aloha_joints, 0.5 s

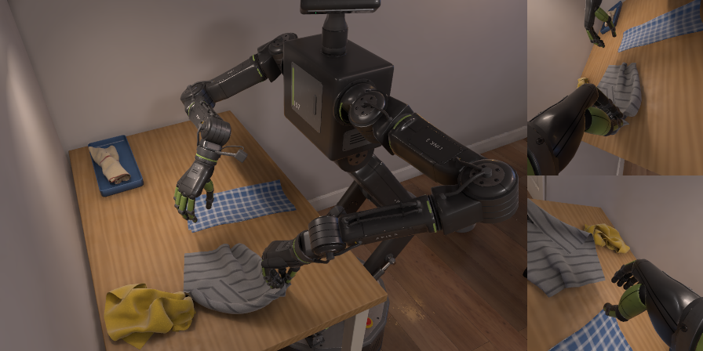R joints 63 21 -77 113 36 -82 58, 435 33 889, 0 0 -100, 89 46 0, 44, tips 15 18 124, 21 76 126, 4 77 125, -13 77 122, -28 79 109. L joints 50 95 -72 123 106 -38 -42, 332 326 880, 0 0 -100, -56 83 0, 0, tips 14 -36 125, 21 -49 125, 4 -49 127, -13 -47 122, -27 -49 110. Torso joints 411. Base. Camera 622 916 1672, -31 -73 -60, -91 42 -4
[0.874, 1.662, -1.258, 2.139, 1.851, -0.670, -0.735, 0.00, 0.014, -0.036, 0.125, 0.021, -0.049, 0.125, 0.004, -0.049, 0.127, -0.013, -0.047, 0.122, -0.027, -0.049, 0.110, 1.096, 0.373, -1.350, 1.969, 0.622, -1.424, 1.013, 0.46, 0.015, 0.018, 0.124, 0.021, 0.076, 0.126, 0.004, 0.077, 0.125, -0.013, 0.077, 0.122, -0.028, 0.079, 0.109, 0.411, 0.000, 0.000, 0.000]

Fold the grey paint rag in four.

[0.867, 1.663, -1.266, 2.134, 1.855, -0.660, -0.749, 0.00, 0.016, -0.049, 0.122, 0.020, -0.043, 0.123, 0.005, -0.044, 0.124, -0.013, -0.047, 0.122, -0.027, -0.049, 0.110, 1.096, 0.371, -1.351, 1.967, 0.623, -1.416, 1.006, 0.45, 0.015, 0.018, 0.124, 0.021, 0.077, 0.126, 0.004, 0.077, 0.125, -0.013, 0.077, 0.122, -0.028, 0.079, 0.109, 0.411, 0.000, 0.000, 0.000]
